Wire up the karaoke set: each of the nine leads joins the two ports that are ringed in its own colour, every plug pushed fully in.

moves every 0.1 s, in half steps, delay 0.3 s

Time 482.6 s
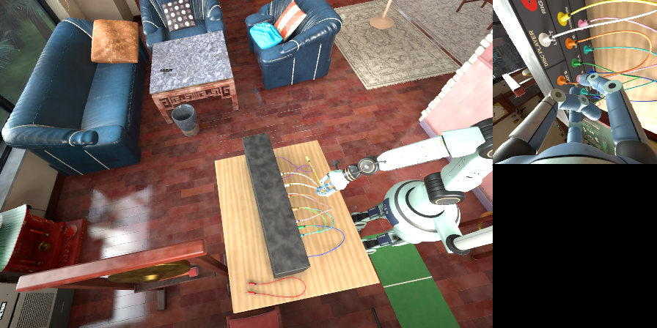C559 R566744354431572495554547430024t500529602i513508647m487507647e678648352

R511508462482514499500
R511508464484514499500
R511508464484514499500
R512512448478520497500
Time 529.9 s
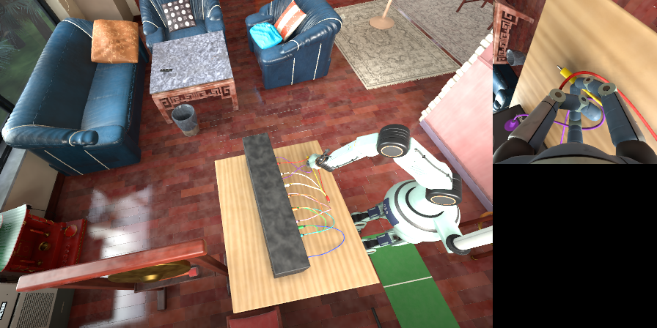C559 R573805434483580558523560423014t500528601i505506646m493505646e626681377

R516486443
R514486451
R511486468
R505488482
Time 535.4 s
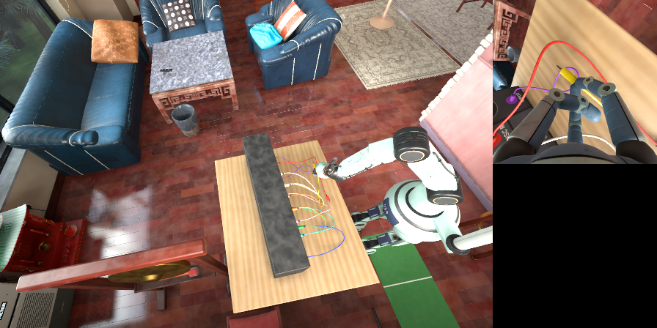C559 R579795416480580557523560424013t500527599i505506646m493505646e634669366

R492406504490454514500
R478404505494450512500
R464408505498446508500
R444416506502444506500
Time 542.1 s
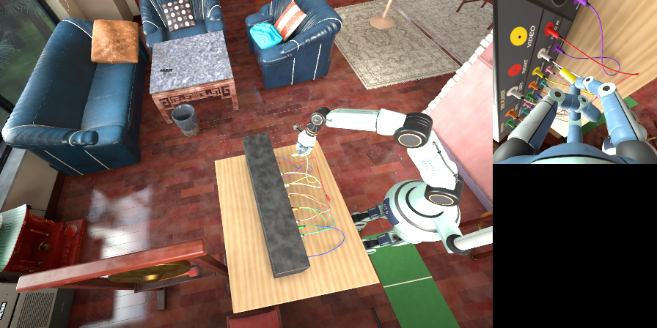C559 R542754416468593484592535518013t500527599i505506646m493504646e633676383

R482504497500498504500
R492502498
R498500498
hold
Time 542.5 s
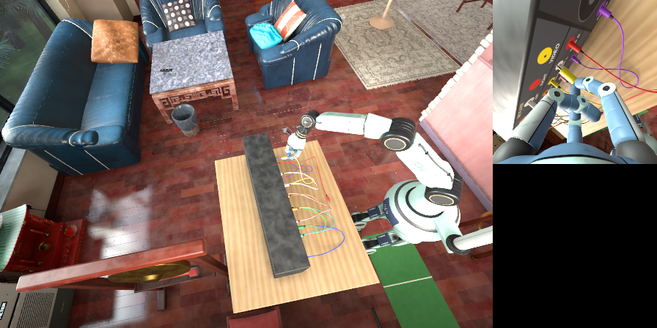C559 R532755414464591481590540518013t500527599i505506646m493504646e629682384

hold
hold
hold
hold
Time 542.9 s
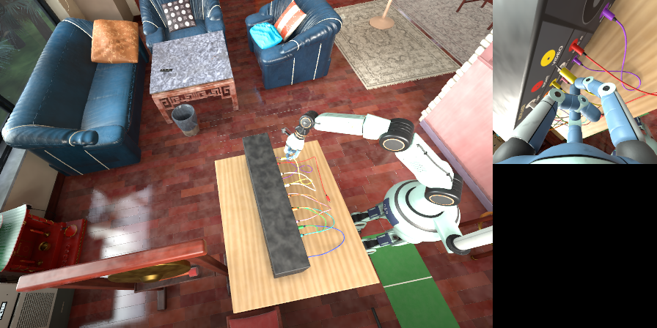C559 R532755414463591481590540519013t500527599i505506646m493504646e629682384

R490500500500496498500
R484502499500494496500
R488502498
hold
R500498500
R500500500
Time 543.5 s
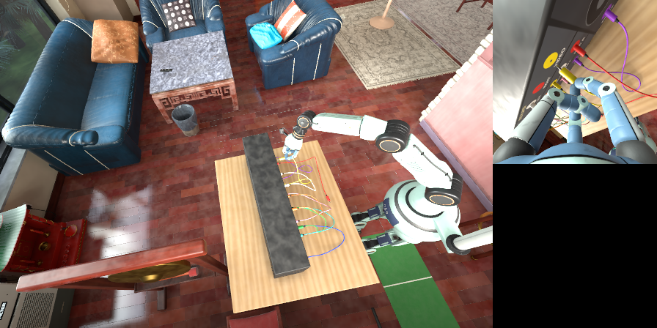C559 R529756414465592480590539521013t500527599i505506646m493504646e626685385

hold
hold
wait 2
R498500500500504504500
R494500498498508508500
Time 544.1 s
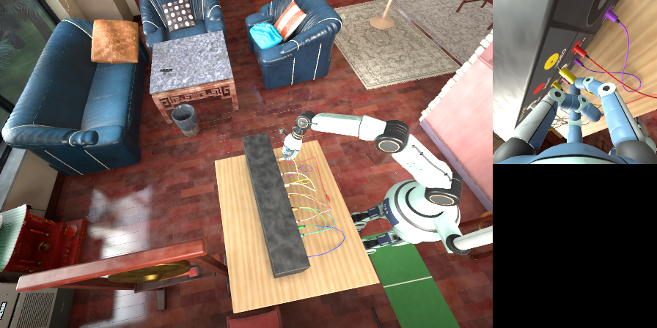C559 R529756414465592480590539521013t500527599i505506646m493504646e626685385

R492500498498506508500
R492500498
R488500498
R488500496
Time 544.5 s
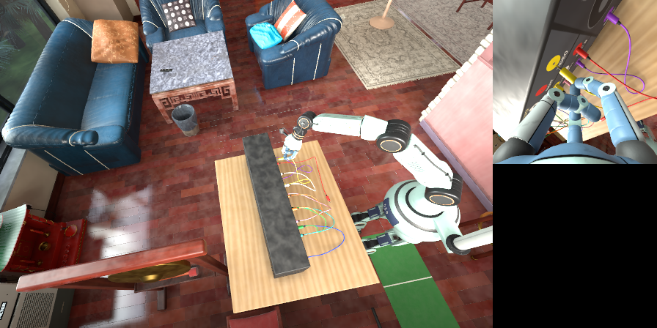C559 R528756413460590481589543517013t500527599i505506646m493504646e627683384

R490500496
R494500498
hold
hold
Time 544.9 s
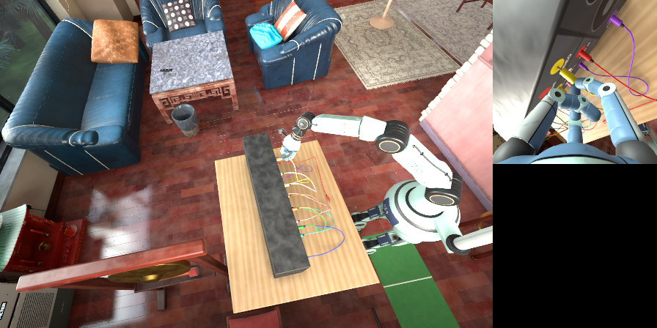C559 R526756413460590481589543517014t500527599i505507646m493505647e626685385

hold
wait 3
R492498498496504512500t500501503
R486496496495506524500
R484496497495506526500
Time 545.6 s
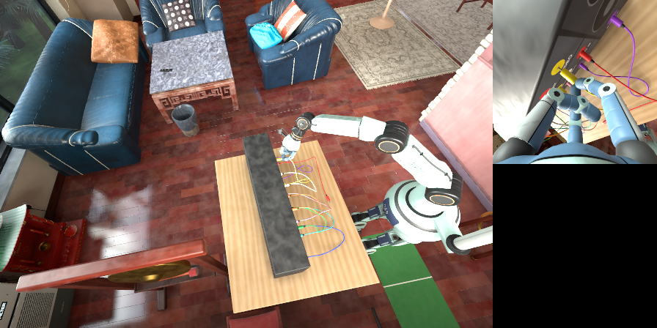C559 R526756413460590481589543517014t500527599i505507646m493506647e626685385

R480496497497506520500i485492491m515494492
R476498495i486490490m515492491
R476498495m515489491
hold
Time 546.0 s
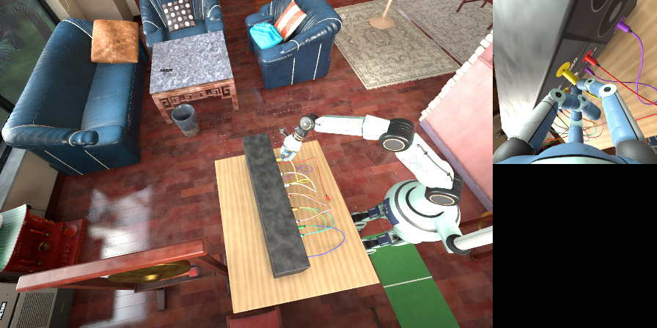C559 R524755413447582480582556513020t500528602i504511647m492510647e629681384

hold
Ri503501499m501500500
Ri507504500m500500501
Ri509505500m500499500
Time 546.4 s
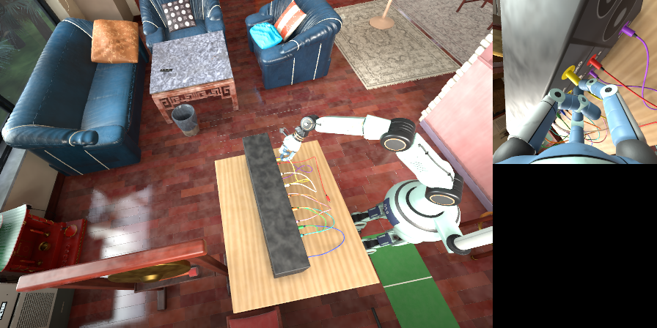C559 R522754412445581480581557512022t500528602i505513647m492512648e629681384

Ri508504500m500495499
R494506500500500502500i504501501m500491498
R494506500i497498501m500488498
Ri495497501m501485498
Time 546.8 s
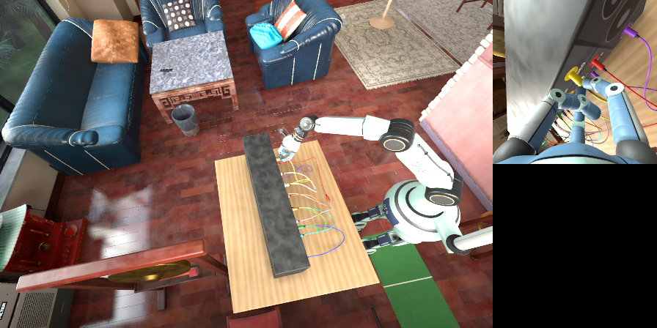C559 R521754412445581480581558512030t500528602i513518647m492516648e628681384

Ri494497500m502483498
Rm505485497
Ri495497498m506498498
Ri494495497m505510500
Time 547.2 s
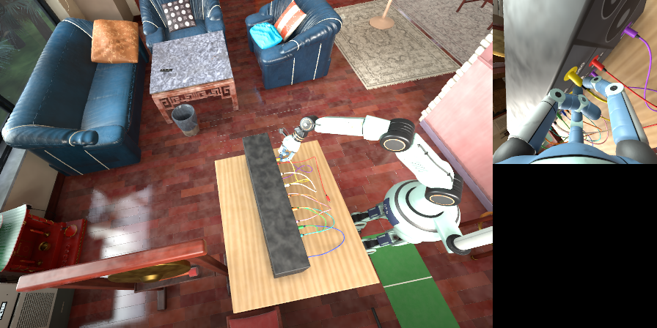C559 R521754412444581480580558512023t500528602i510517648m490504647e628682384

Ri494494497m500513502
R502500498i493493497m496521504
R524496499502496498500i493492497m490528504
R552492500506488496500i494495497m490530504
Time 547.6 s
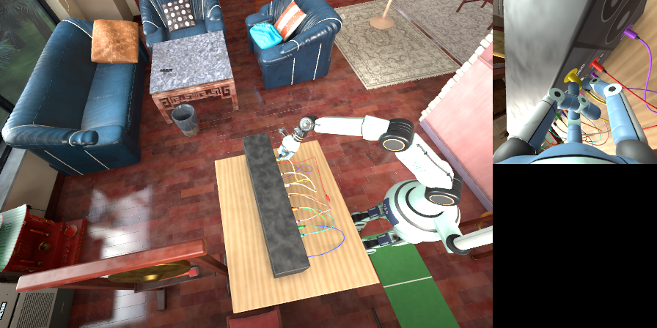C559 R521754412444581481580559512018t500528602i508516647m497503645e628682384

R586492493514472494500i499499499m487524503
R608496484520454493500i505501501m495495501
R615510474518444491500i508500502m499480499
R613526464516440489500i507498501m502479498
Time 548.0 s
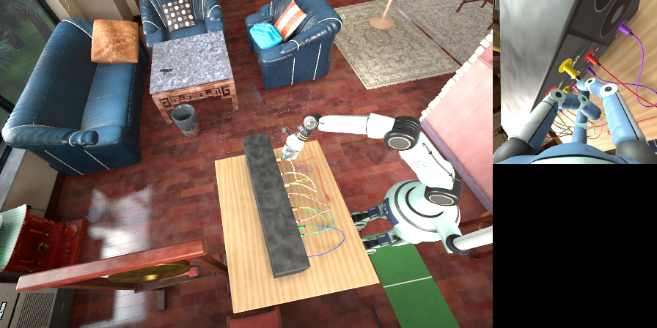C559 R531753412448583480580556524033t500528602i503510645m488532649e634675382

R605540456512436490500i505498500m502486497
R598550451506434492500i503498500
R592560451502434492500
R584566451498434492500
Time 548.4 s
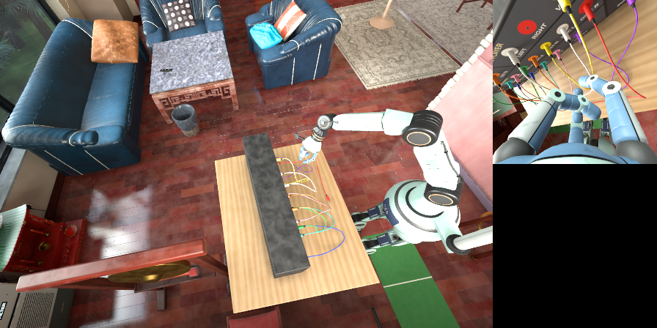C559 R556758404464589471563546562024t500528602i512509647m487511648e643666379

R578576449492432494500m500499500
R570582452488432496500
R561590456484434499500
R551592462480438499500
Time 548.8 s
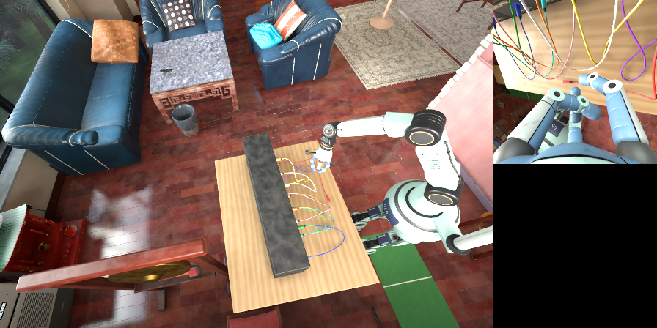C559 R575773393486589457527545585023t500528602i513508647m487508647e642667380

R535582475482450501500
R520568485486466502500
R512550492490480500500
R504534498496492498500
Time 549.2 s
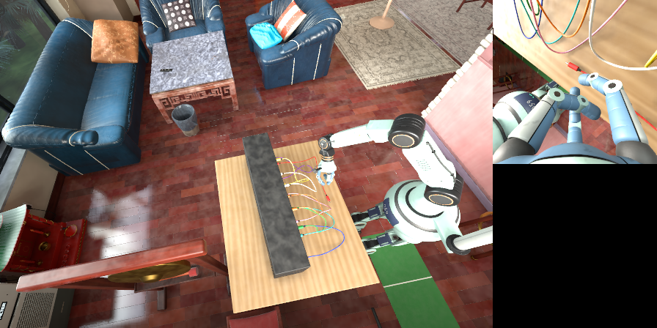C559 R587792384508583445489556582023t500528602i513508647m487508647e632679385

R502520500498498498500
R500510500
R500502500500500500500
R500500500
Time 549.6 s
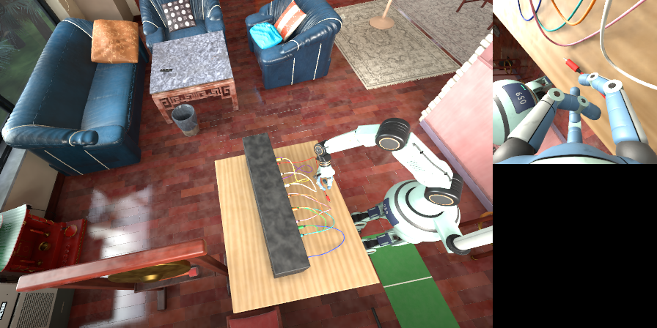C559 R589800383514580442481560578023t500528602i513508647m487508647e627686388

hold
hold
R499506480500498500500
R501514462502496500500
R501522468
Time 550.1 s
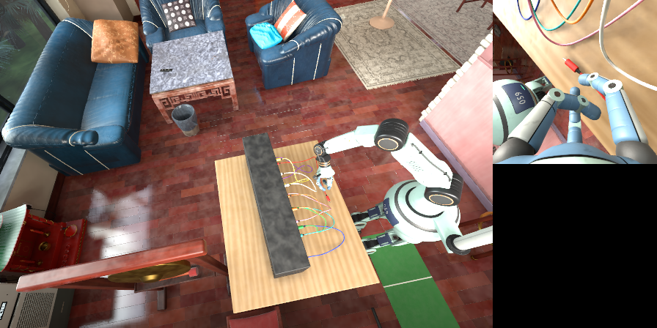C559 R589800383514580442481560578023t500528602i513508647m487508647e627686388

R501524484
R502522496
R500518500
R500512500
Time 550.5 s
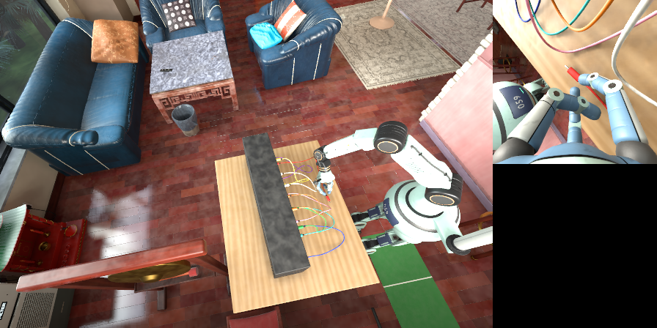C559 R589805377516580443480559578023t500528602i513508647m487508647e625687385

R500508500
hold
hold
hold
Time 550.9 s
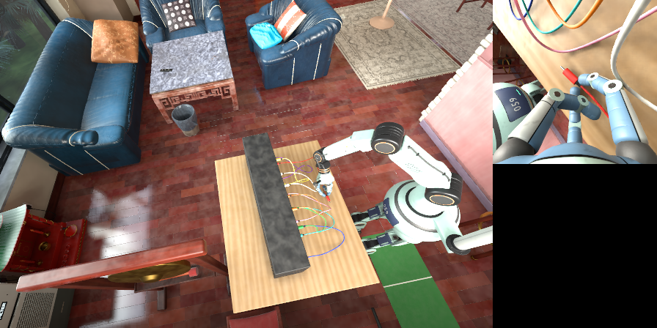C559 R589808377515580443480560578023t500528602i513508647m487508647e624689386

hold
R498502500
hold
hold
hold
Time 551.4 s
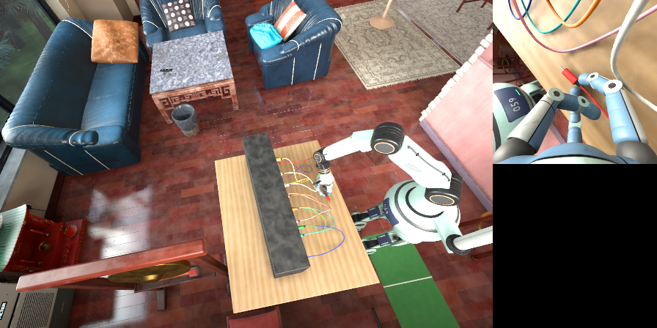C559 R589808377515580443480559578023t500528602i513508647m487508647e623689386

Ri490494497m510494497
hold
Ri491495496m509494496
Ri491495495m509495495
Ri488495493m512495493
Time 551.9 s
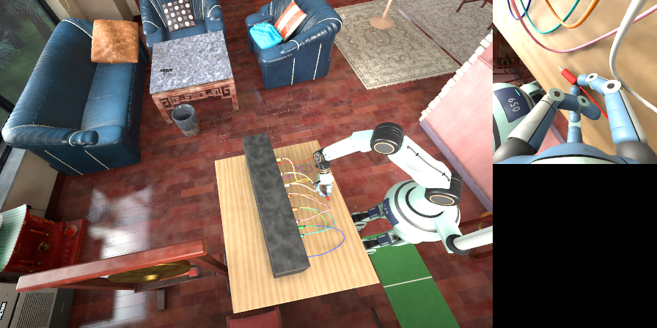C559 R589808377515580443480560578015t500528602i508504645m492504645e623689386

Rt500500498i487497493m513497493
Rt500499497i485499492m515499492
Ri483501492m517501492
Ri482502491m518502491
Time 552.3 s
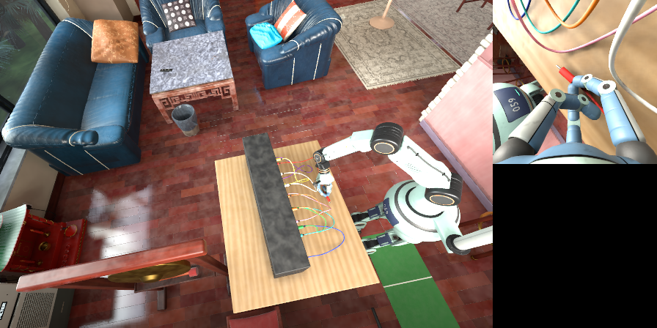C559 R589808377515580443480560578012t500528602i507500644m493500644e623689386

hold
hold
R500488500
R500476500
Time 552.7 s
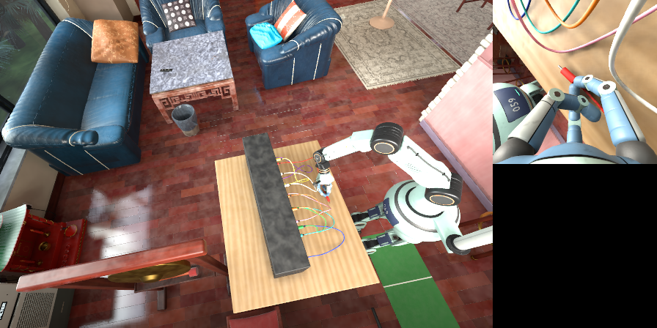C559 R589808377515580443480560578012t500527599i507503645m494503645e623689386

R500468500
R500466500
R500472500
R500482500
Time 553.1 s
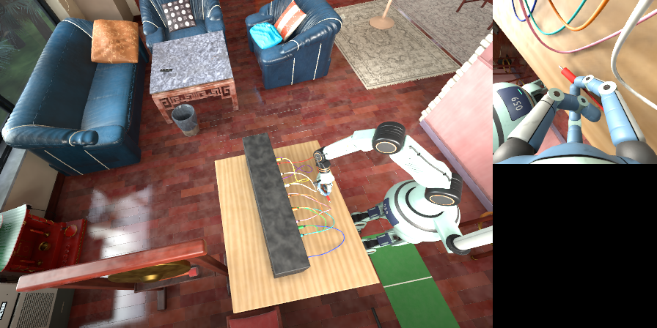C559 R589803377515580443480559578012t500527599i507504645m494504645e625686385

R500492500
hold
hold
R504480500502504502500
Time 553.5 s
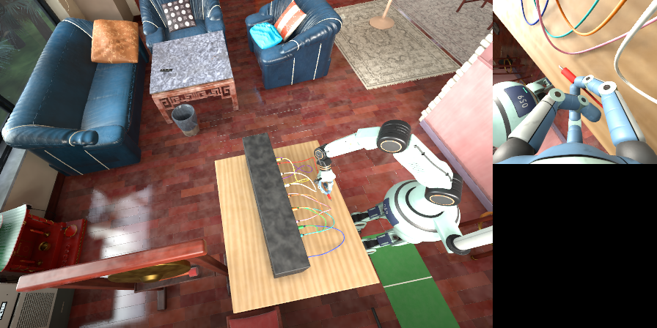C559 R589799377515580443480559578012t500527599i507504645m494504645e627684384

R506458502506512502500
R506438506512528500500
R504424508516542497500
R498416510518548499500
